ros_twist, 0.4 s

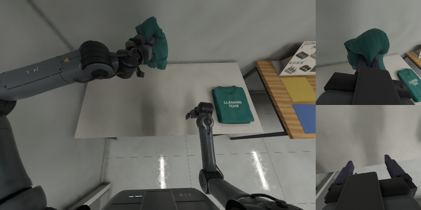R 409 -278 136, 0 0 -100, 0 -100 0, 94. L 647 23 589, 89 -35 -28, -37 -93 -1, 15. Base. Camera 216 -2 915, 36 -1 -93, -3 -100 0

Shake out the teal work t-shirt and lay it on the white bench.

right_twist: {linear: {x: 0.000, y: 0.000, z: 0.000}, angular: {x: 0.00, y: 0.00, z: 0.00}}
right_gripper: {position: 0.094}
left_twist: {linear: {x: 0.022, y: 0.082, z: 0.219}, angular: {x: -0.22, y: -0.56, z: 0.13}}
left_gripper: {position: 0.008}
cmd_vel: {linear: {x: 0.000, y: 0.000}, angular: {z: 0.000}}
